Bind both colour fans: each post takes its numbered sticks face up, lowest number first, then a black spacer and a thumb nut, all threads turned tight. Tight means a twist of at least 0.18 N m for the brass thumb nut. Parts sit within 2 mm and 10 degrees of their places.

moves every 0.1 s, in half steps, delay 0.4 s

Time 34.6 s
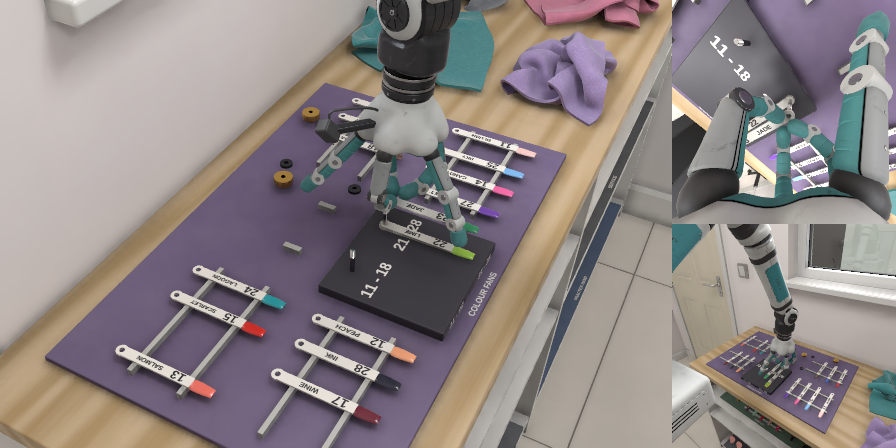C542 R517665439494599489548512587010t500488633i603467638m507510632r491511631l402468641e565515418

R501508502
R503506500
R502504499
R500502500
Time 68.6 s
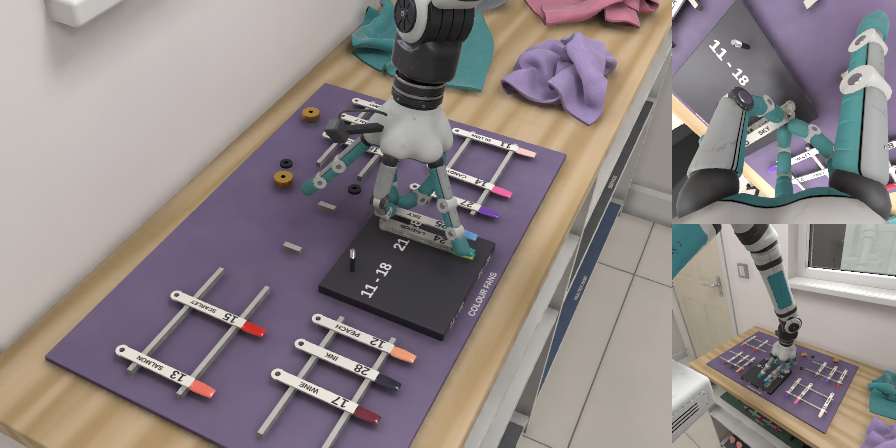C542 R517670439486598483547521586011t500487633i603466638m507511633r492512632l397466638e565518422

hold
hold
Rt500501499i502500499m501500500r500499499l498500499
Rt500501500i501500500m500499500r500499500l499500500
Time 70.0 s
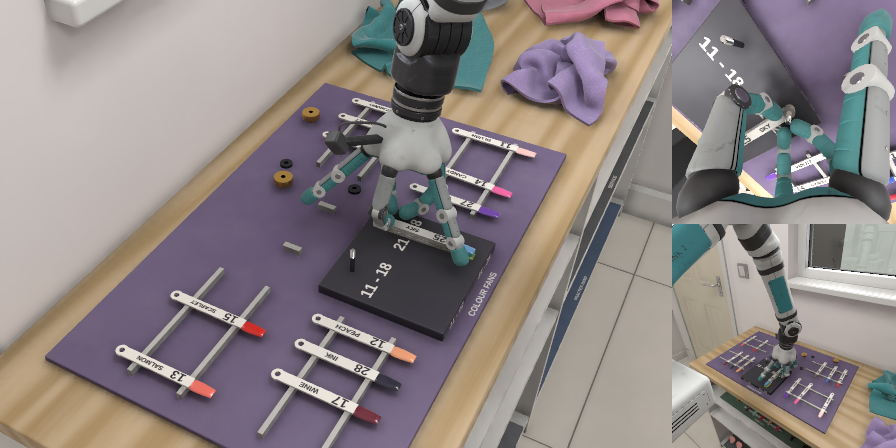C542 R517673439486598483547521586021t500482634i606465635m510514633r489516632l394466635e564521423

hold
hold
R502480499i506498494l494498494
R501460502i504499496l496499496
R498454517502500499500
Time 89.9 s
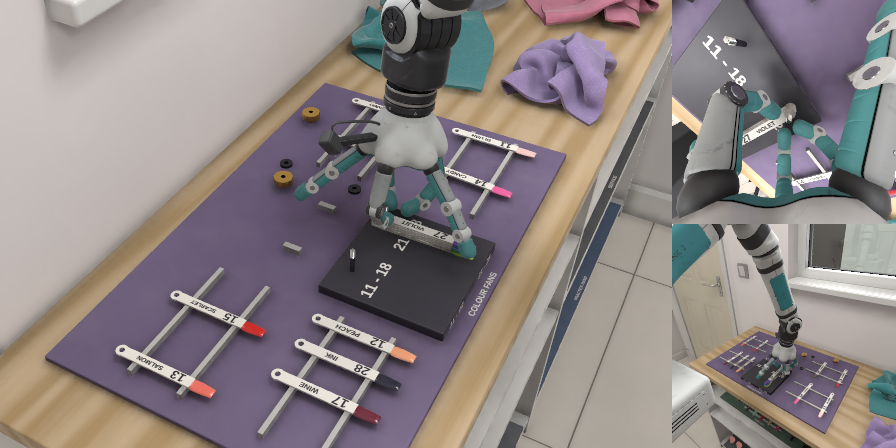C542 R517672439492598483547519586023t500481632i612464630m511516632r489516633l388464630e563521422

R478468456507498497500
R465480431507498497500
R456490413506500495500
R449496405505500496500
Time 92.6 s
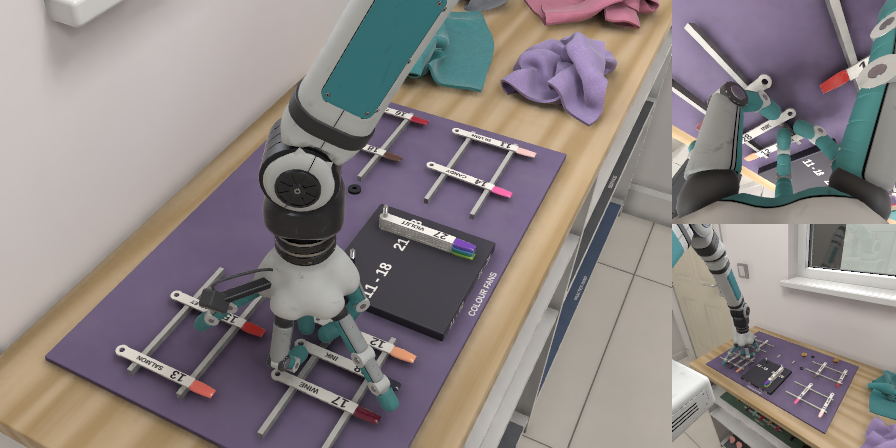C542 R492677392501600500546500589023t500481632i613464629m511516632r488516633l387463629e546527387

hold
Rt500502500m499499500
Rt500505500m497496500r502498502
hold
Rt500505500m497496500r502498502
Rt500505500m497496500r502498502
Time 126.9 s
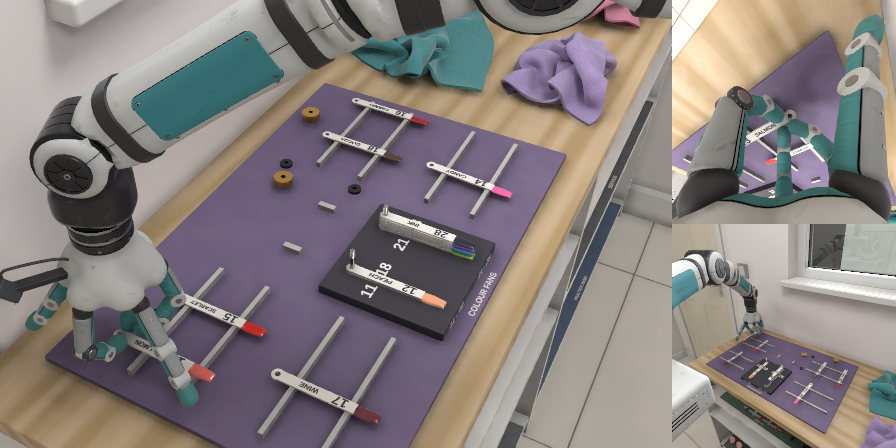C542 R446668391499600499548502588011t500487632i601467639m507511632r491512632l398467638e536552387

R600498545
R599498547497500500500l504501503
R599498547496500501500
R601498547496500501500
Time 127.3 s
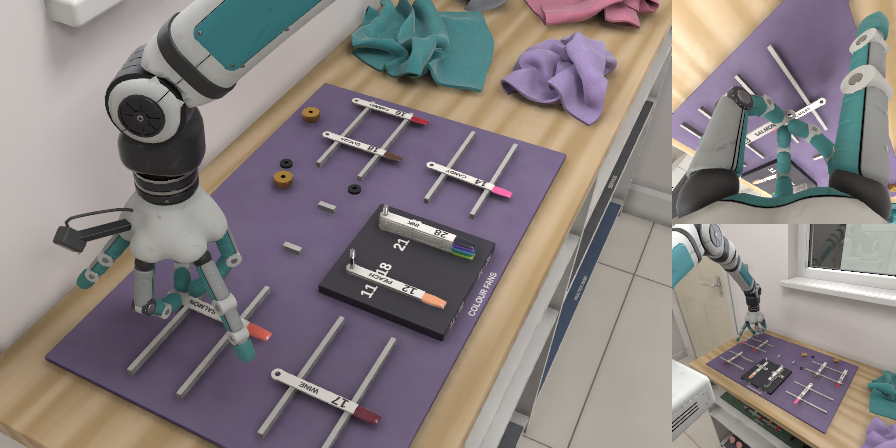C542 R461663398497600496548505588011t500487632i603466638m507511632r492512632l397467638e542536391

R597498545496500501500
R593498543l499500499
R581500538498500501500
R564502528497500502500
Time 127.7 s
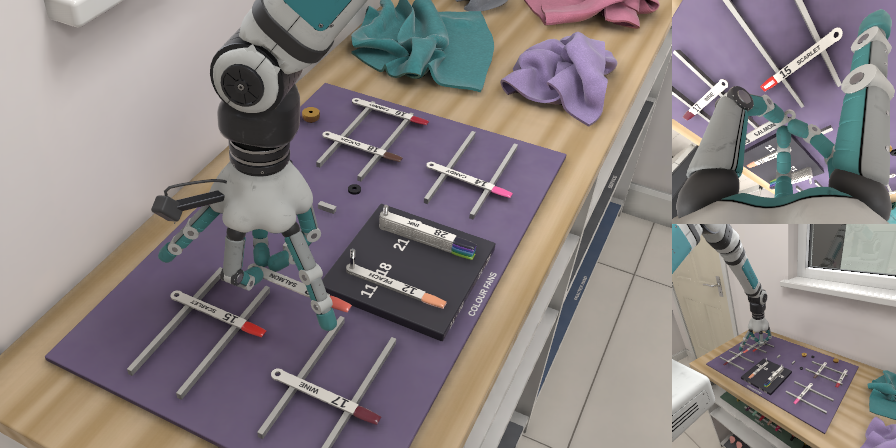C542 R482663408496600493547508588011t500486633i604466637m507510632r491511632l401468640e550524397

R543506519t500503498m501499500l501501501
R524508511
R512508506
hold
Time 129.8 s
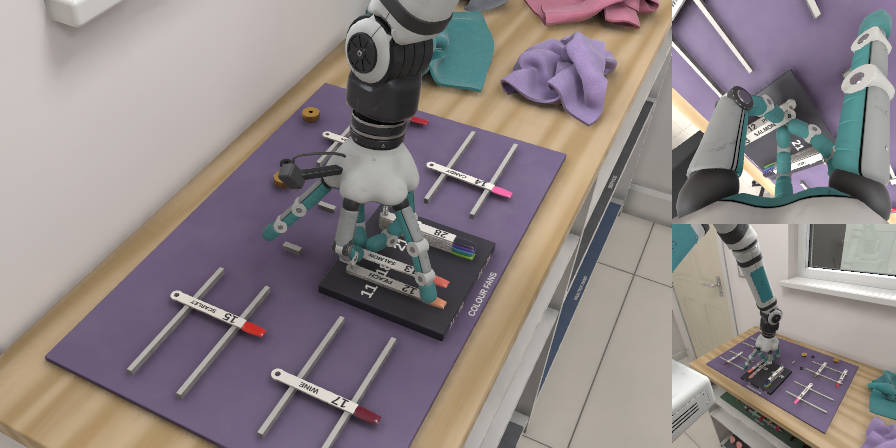C542 R507669419491598483546520586011t500486633i604466637m507510632r491511631l403468641e558518410

R503506500
R503516500
R501520502
R501520502
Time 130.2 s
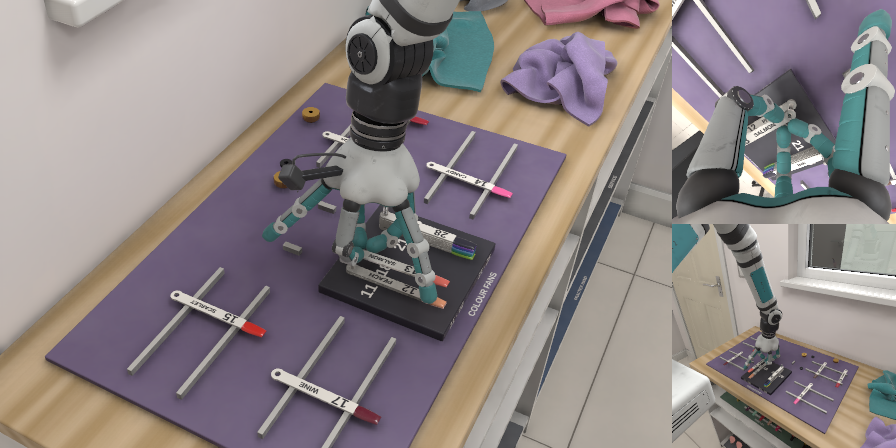C542 R507669419491598483546520586011t500486633i604466637m507511633r491511631l403468641e558518410

R503516500
R503508500
R503502500
hold
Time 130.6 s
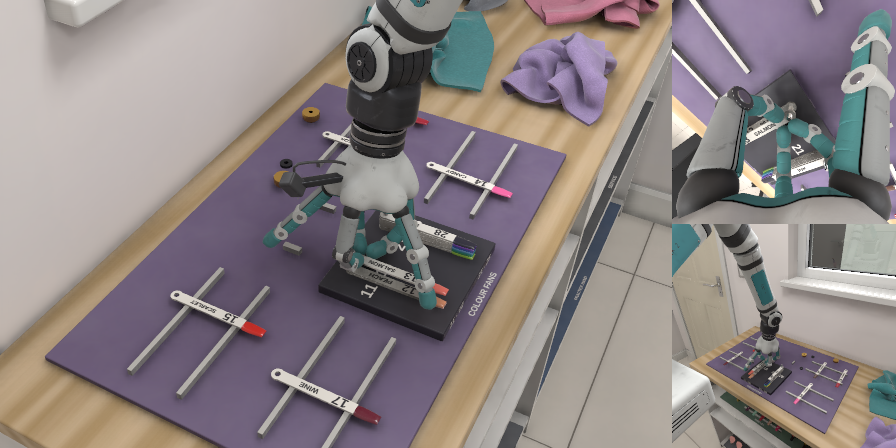C542 R507671419491598483546520586011t500486633i604466637m508511633r491512631l403468641e557520411

hold
Rr500498499
Rt500501500r500499500
Rt500499500m500501500r500501500
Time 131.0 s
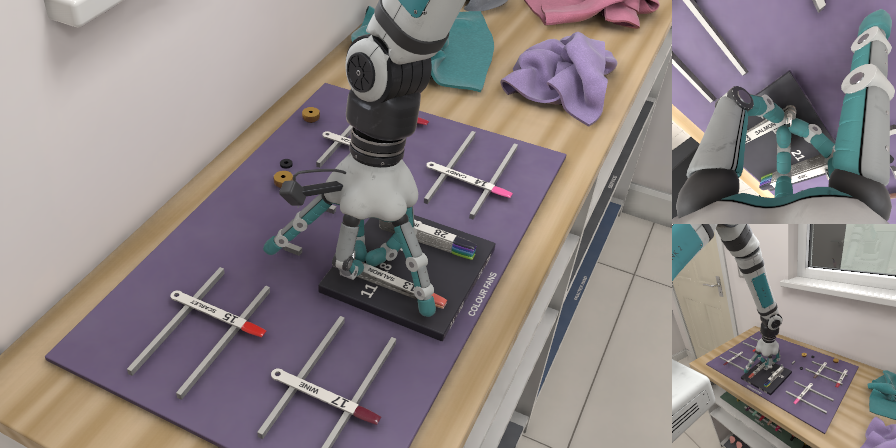C542 R507674419491598483546520586011t500486633i604466637m508511633r491511631l403468641e556522411

Rm501501500r499501500
Rt500498500
Rt500496500i503499498m503503500r498503501l495498497
Rt500495500i505498495m503504500r497504501l490497493
Ri507498494l489497492
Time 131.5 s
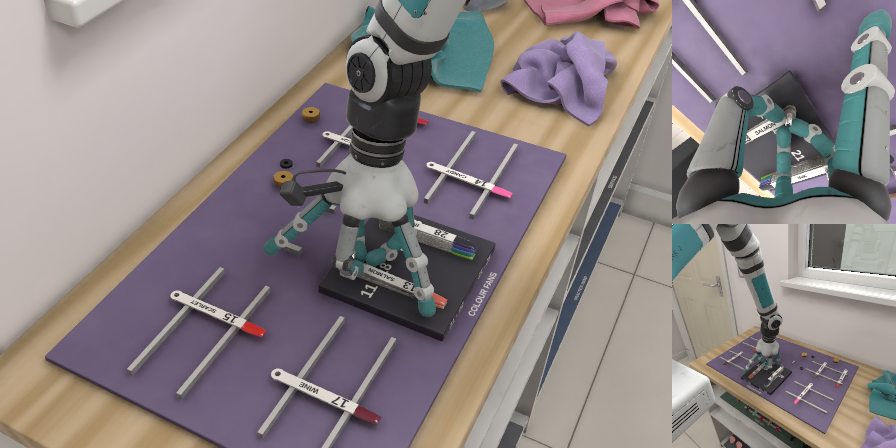C542 R507674419491598483546520586012t500486633i604466637m508511633r491511631l403468641e556522411

Ri507498494r499502501l490497492
Ri507498494
Ri504499496l496499496
Ri502499497l498499498
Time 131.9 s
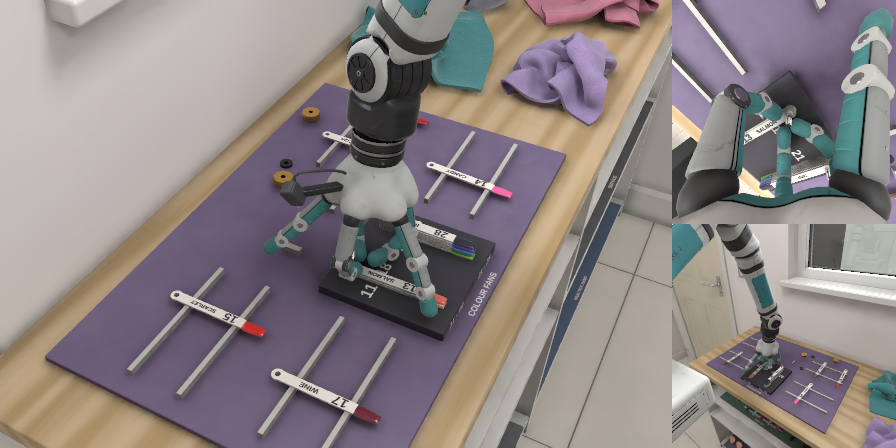C542 R507674419491598483546520586018t500482633i605466636m510513633r490514632l398467638e556522411

hold
hold
R501480502l499500500
R502462503i500500501
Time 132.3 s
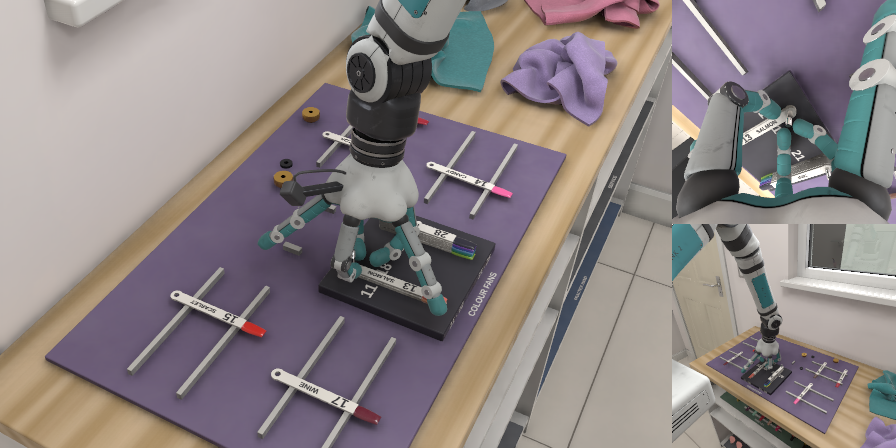C542 R507674419491598483546520586023t500481633i611464631m511515633r488516633l389464631e556522411

R507450509503500498500
R515454522505500496500i501500500
R527466547507500497500
R540480573507500497500
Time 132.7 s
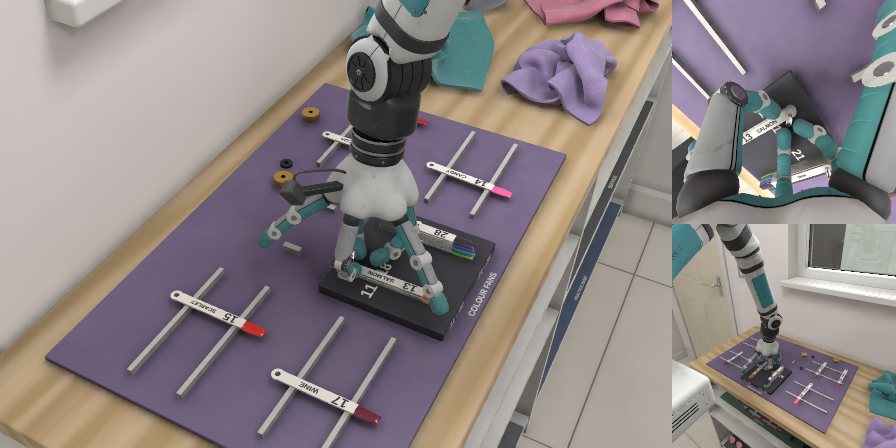C542 R507673419491598483546520586023t500480633i612464629m511515633r488516633l387463629e556521411

R549492587506500495500
R552498591506500495500
R554498590507500497500
R552498591507502497500
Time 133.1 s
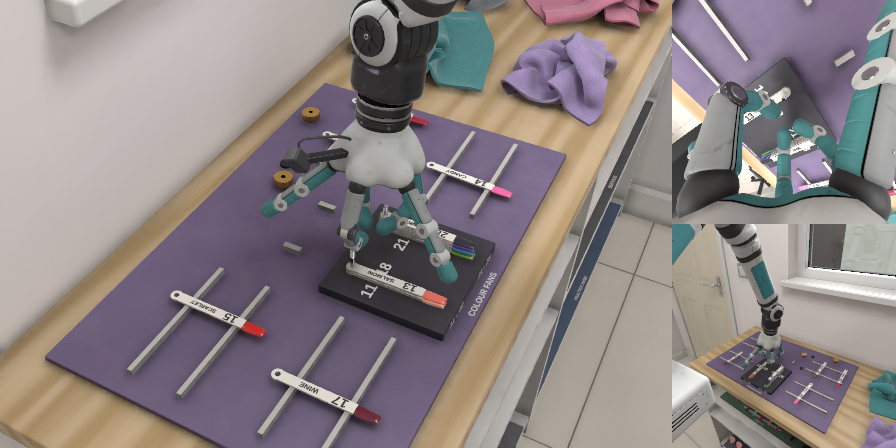C542 R510664425492599486546516587023t500480633i613463629m511515633r488516633l387463629e562515411

R552498591507502497500
R552502591507500497500
R550510585509500495500
R546522576509500495500
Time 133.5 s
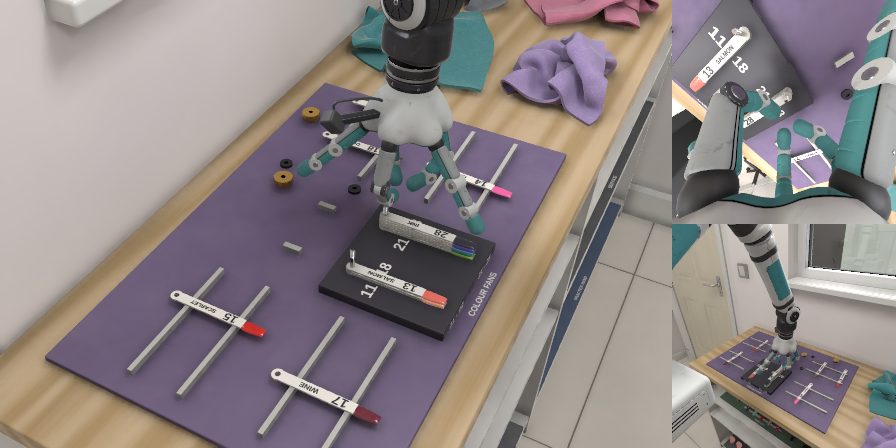C542 R520663444495599490547511588023t500480633i613463629m511515633r488516633l387463629e567514419

R531534552507500497500
R517538527507500497500
R506534508
R503524500
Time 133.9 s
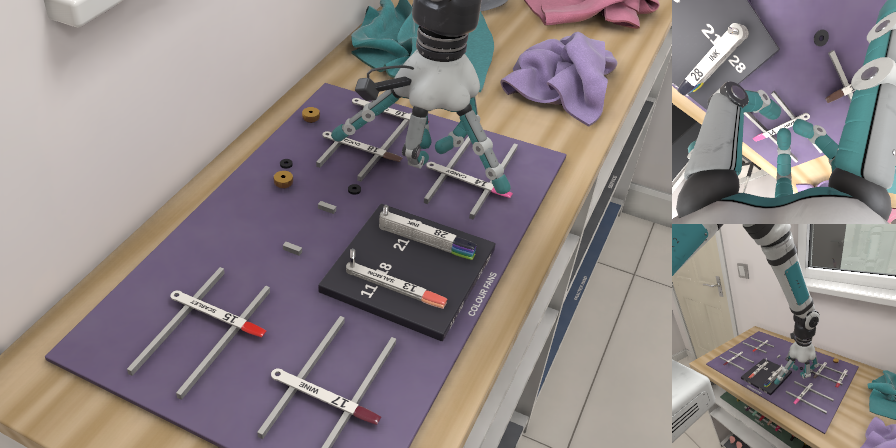C542 R531664463497600495548505588023t500480633i613463629m511515633r488516633l387463629e573516428

hold
R502502499
hold
hold
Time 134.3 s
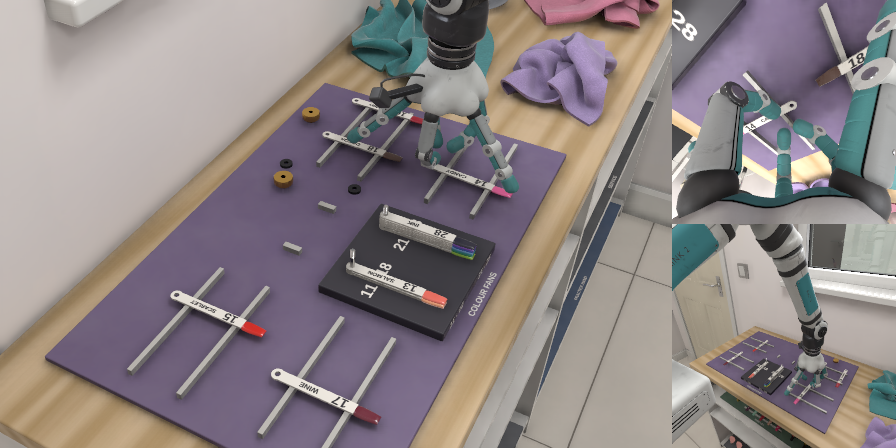C542 R535672471500600499548500588023t500480633i613463629m511515633r488516633l387463629e572522434

hold
hold
hold
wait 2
R500498497
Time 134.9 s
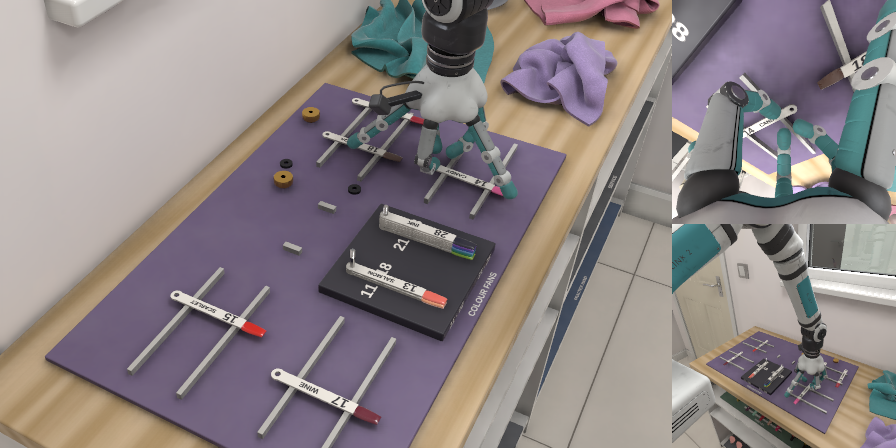C542 R535673471500600500548500588023t500480633i613463629m511515633r488516633l387463629e571523434

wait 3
R502514503500508500500
R502526506500514500500
R504526505
R503516500
R502506499
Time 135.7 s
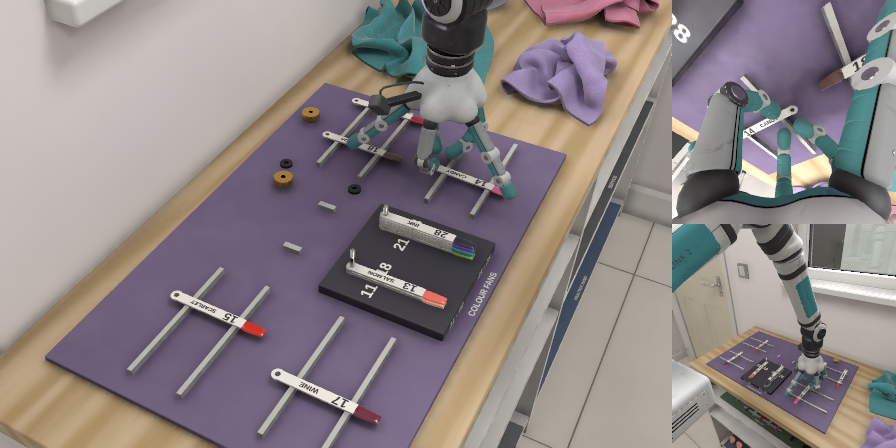C542 R535673471500600500548500588023t500480633i613463629m511515633r488516633l387463629e571523434

hold
R500504500500500500500m500500499
hold
Rt500502500m498498500r500500502
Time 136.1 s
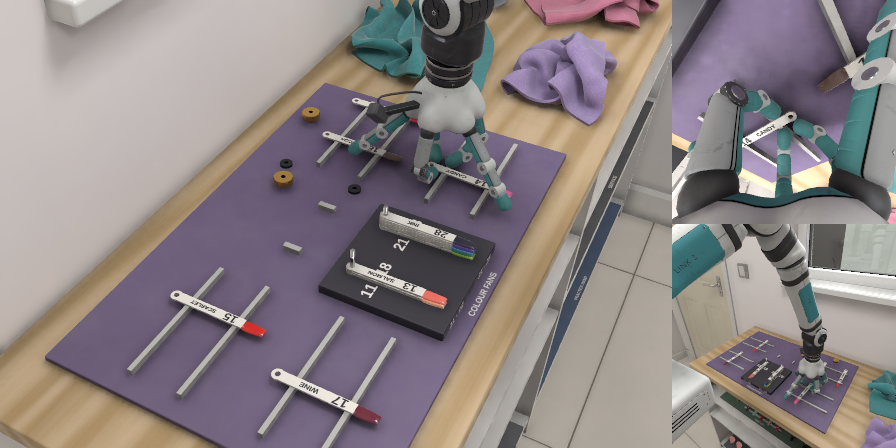C542 R535678472500600500553500585022t500480633i613463629m511515633r489515632l387463629e570526436

R500502497t500505499m497496500r502498501
hold
Rt500505500m497496500r502497501
Rt500504501m497496500r502498502
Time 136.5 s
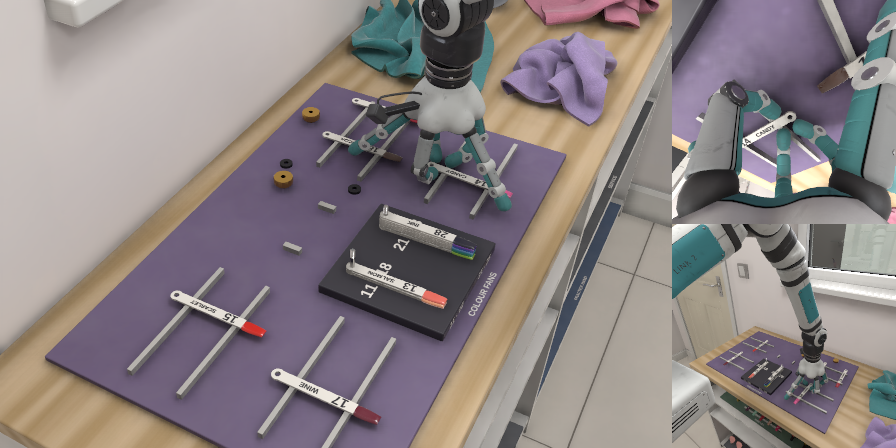C542 R535678472500600500553500585022t500480633i613463629m511515632r488515631l387463629e570527436

Rt500502501m497496500r502498502
Rt500501499m499499499r500501501
Rt500503497i498501502m499497496r501500499l502501502
Ri495501504r500500499l505501505
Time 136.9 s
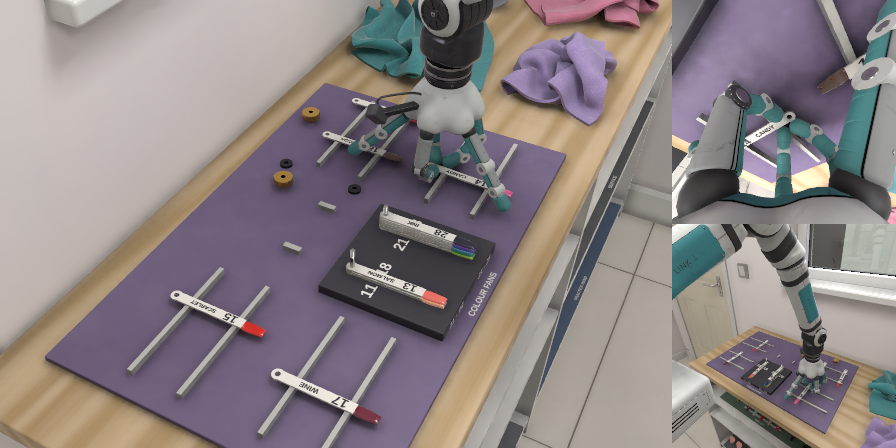C542 R535678472500600500553500585014t500485632i613463629m508512633r490513631l387463629e569527436

R502496499t500504498i494502505r501499500l506502505
R502486499i495501504m499496498l506502505
R500464497498500501500
R498442491497498502500i501500499m499497499r500498499
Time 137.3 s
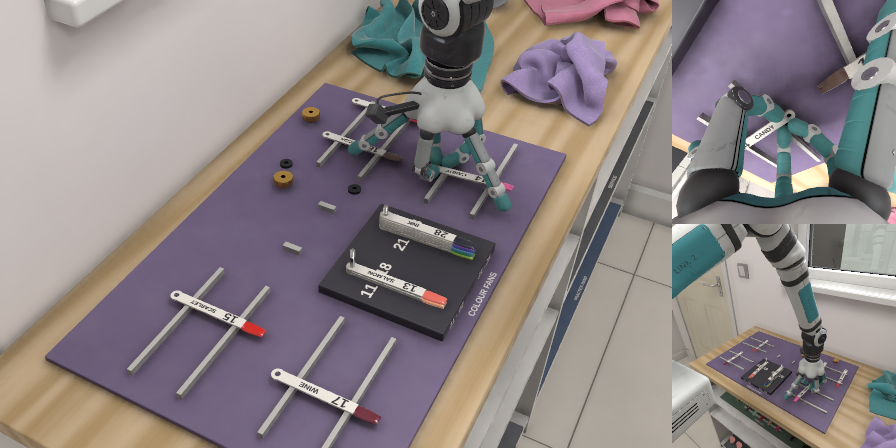C542 R535678472500600500553500585012t500486633i613464629m507511633r491512631l387464629e569527436

R488434472497498502500l499499499
R474442449497498502500
R461464426494496502500
R453484412
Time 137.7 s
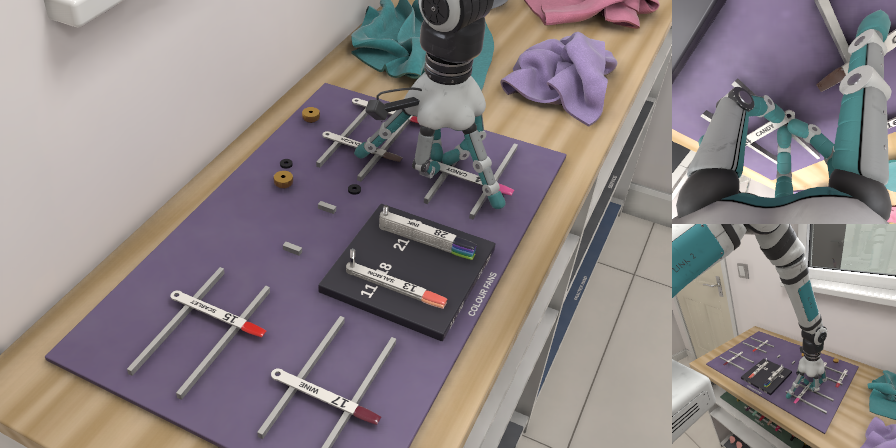C542 R535675471500600500553500585011t500487633i603466638m507510632r492512632l397467638e571524435

R449496408496498501500
R448498406495498504500
R451498406495498504500
R451498406495498504500
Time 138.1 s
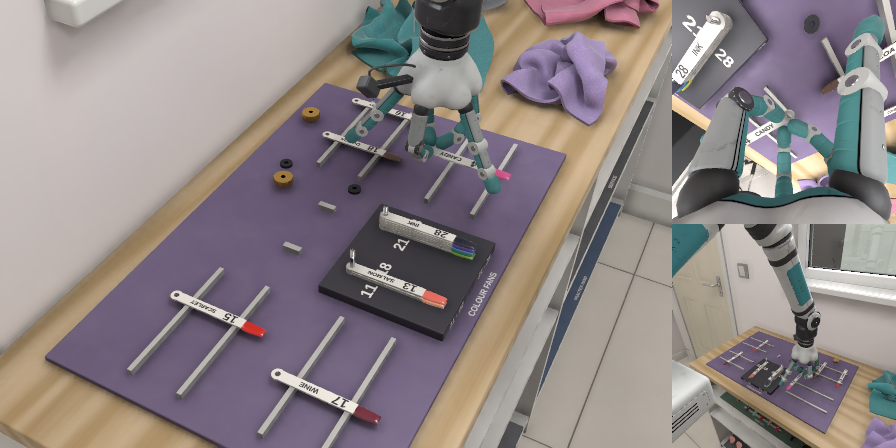C542 R530664462498600497551504586011t500487633i601467639m507510633r491512632l398467639e572515427

R452498408495496504500
R455500415494496502500
R465500433494498502500t500504497i503499497m500498500r500498499
R474502452495498504500
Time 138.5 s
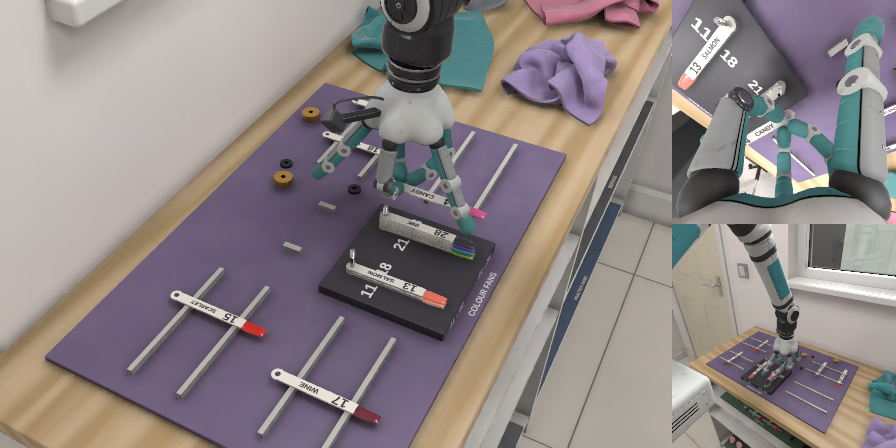C542 R519663441497600494550506586011t500487633i601467639m507510633r491512632l398467639e566514417

R485506471
R494508487
R499506496498500501500
hold
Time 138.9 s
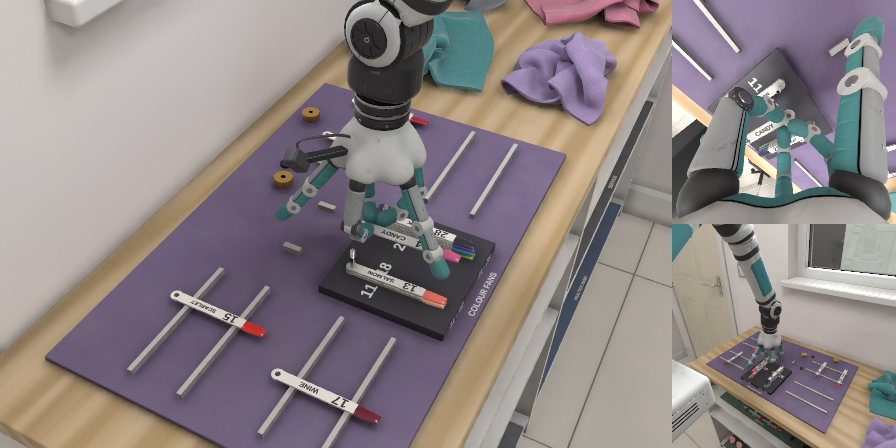C542 R509664424496600491548510587011t500487633i601467639m507510633r491512632l398467639e561514408

hold
hold
hold
hold
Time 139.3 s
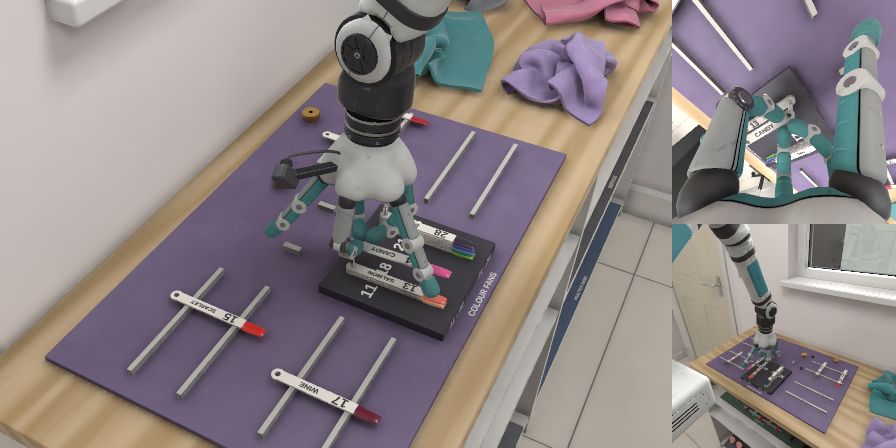C542 R507665419495599490547511587011t500487633i600468640m507511633r491512632l398467639e559515406

hold
R502498503
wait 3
R503502500493500508500
R504506502488502514500
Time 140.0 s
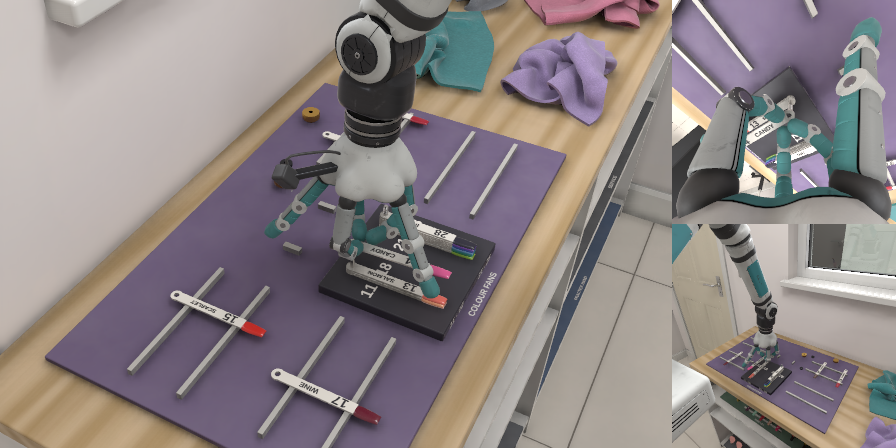C542 R507665419495599490547512587011t500487633i600468640m507511633r491512632l398467639e559515407

R504506505
R502504503
R502504499498500501500
R502506499
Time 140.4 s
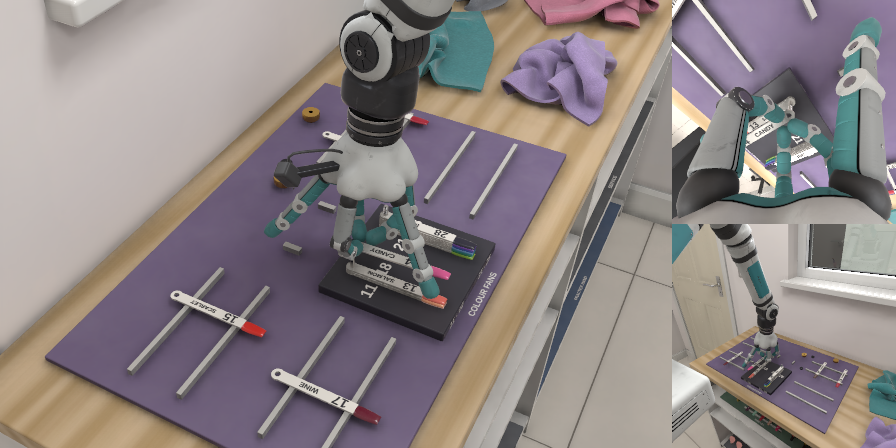C542 R507666419491599487547516587011t500487633i600468640m507511633r491512632l398467639e559516407

R503506500
R503506500
hold
hold
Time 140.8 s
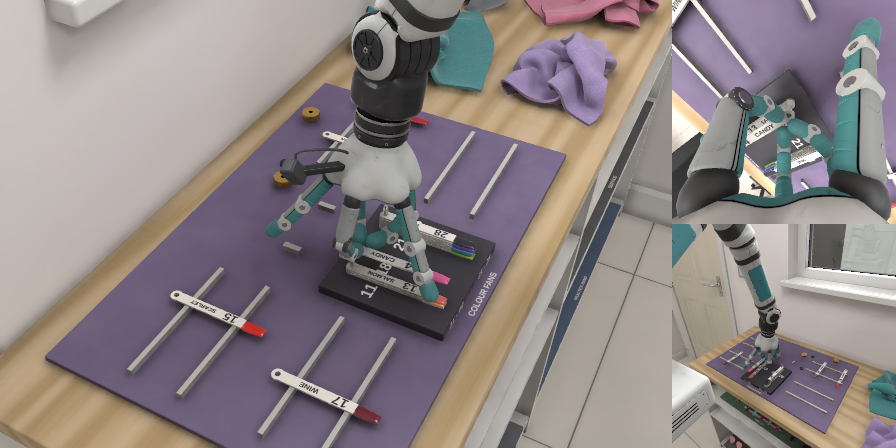C542 R507667420488598484547519586011t500487633i600468640m507511633r491512632l398467639e559516409

R501500502
hold
hold
R503498500
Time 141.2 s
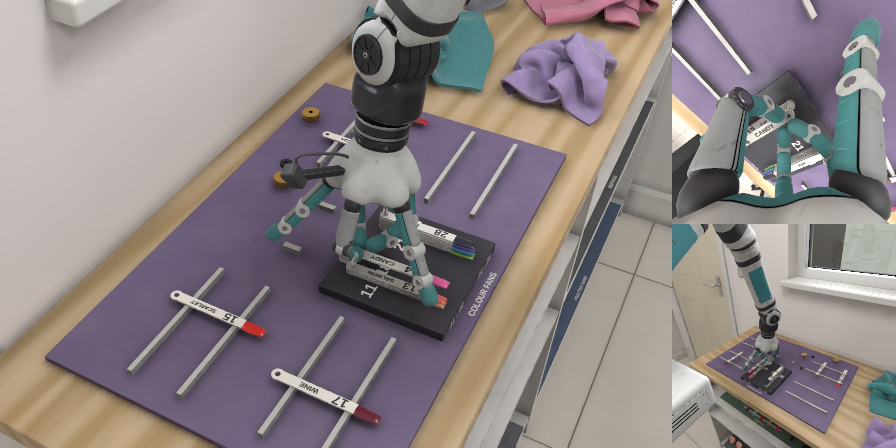C542 R507668420488598484547520586011t500487633i600468640m507511633r491512632l398467639e559517410

hold
R503506500
R503514500
R503518500
R501516502
R501514502
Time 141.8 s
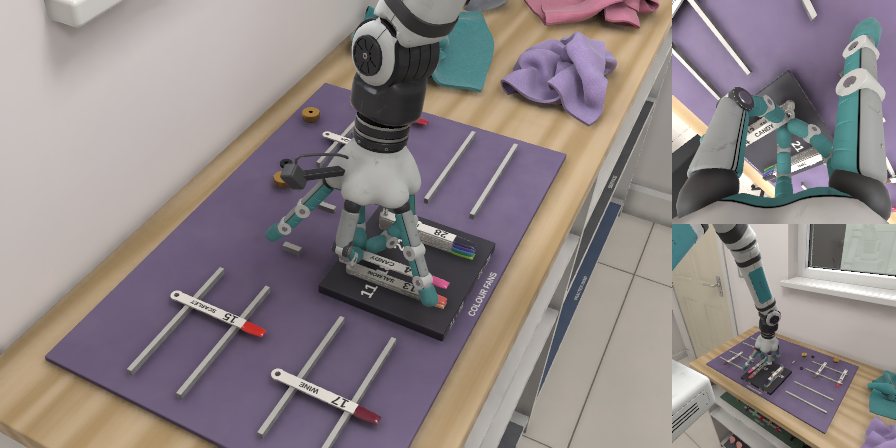C542 R507669420488598484547520586011t500487633i600468640m507511633r491512632l398466639e559518410

R503508500
R503502500
Rt500504496m501498499r500497499
hold
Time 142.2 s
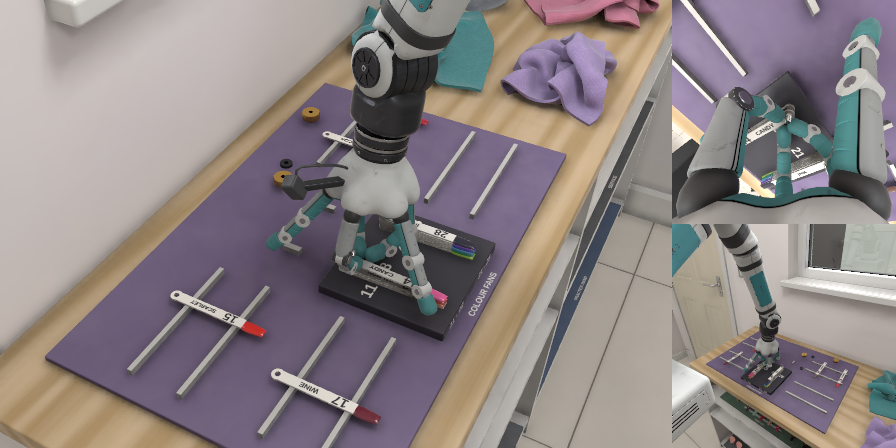C542 R506673420488598484547520586011t500487633i600468640m507511633r491512632l398466638e557520411

hold
Rt500502498i502499498m501499499r500499499l499500499
Rt500500501i501500500m499500500r500501500l499500500
Rm500501500
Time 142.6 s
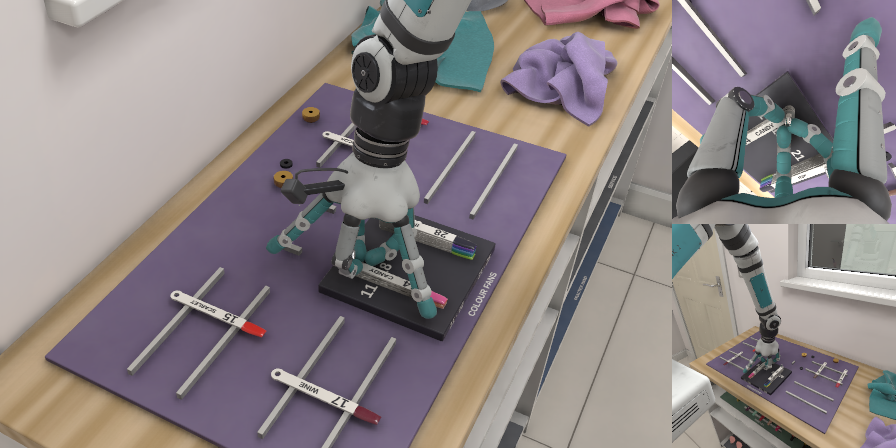C542 R507674420488598484547520586011t500487633i600468640m507511633r491512632l398466638e556521411

Rt500499500m501501500r499501500
Rt500498499m501501500r499501500
Rt500495499i506498495m504504500r497504501l495498496
Rt500494500i509497493m504505500r497505501l492498494
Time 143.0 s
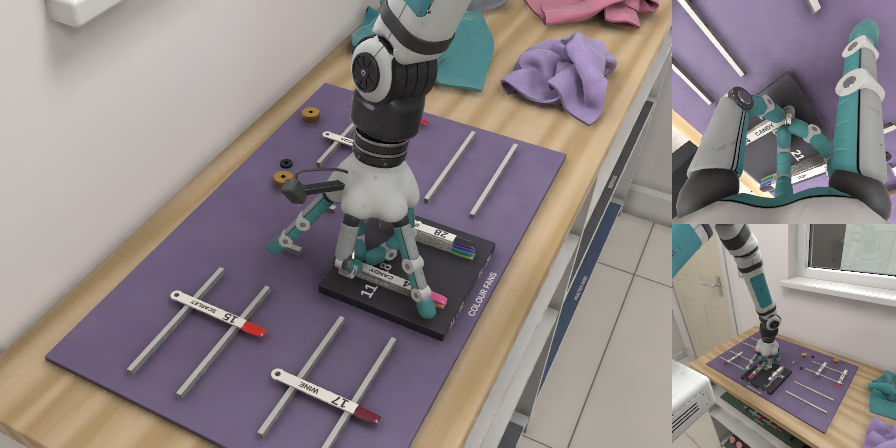C542 R507674420488598484547520586011t500487634i599468641m507511633r491512631l399467639e556521411

Rt500496500i509497492r498504501l492498493
Ri508497493m502502500r499501501l494498495
Rr500499500l496499496
hold
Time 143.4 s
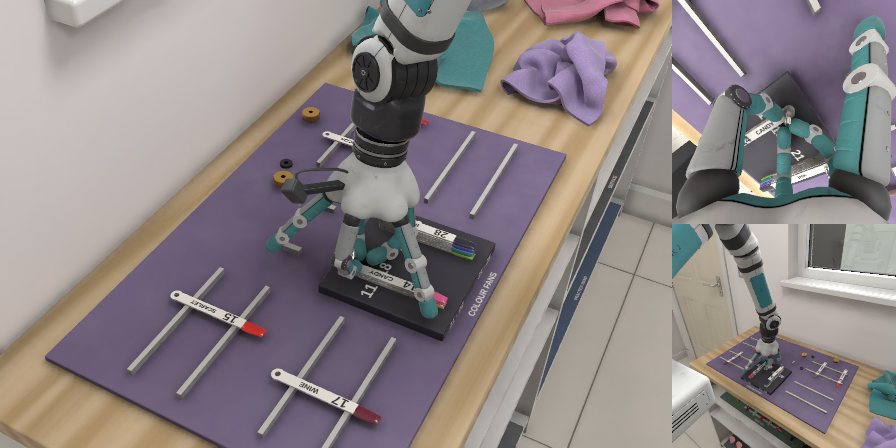C542 R507674420488598484547520586020t500482633i604467637m510514633r489515632l394465635e556521411

Ri502499498
Rl498499498
Rl498499498
hold
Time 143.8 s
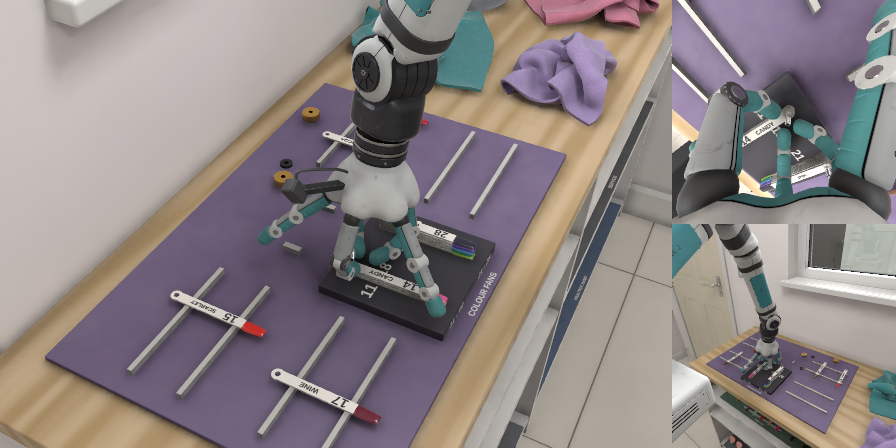C542 R507674420488598484547520586023t500481633i611464631m511516633r488516633l388464630e556521411

R503488500l496499496
R503468500l496499496
R494454499502500499500
R479454496505500496500
R451464490506500495500
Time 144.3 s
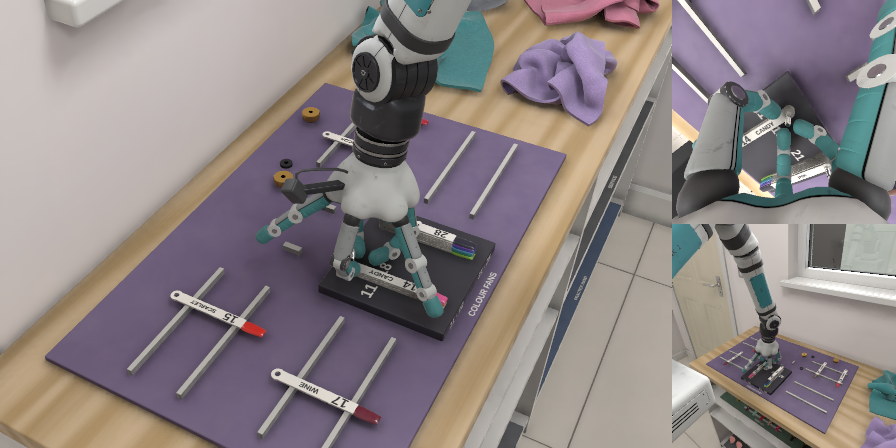C542 R507674420488598484547520586023t500481633i613463629m511516633r488516633l391465633e556521411

R420478487506500495500
R401492482508500494500
R395498481508498494500
R394498480506498495500
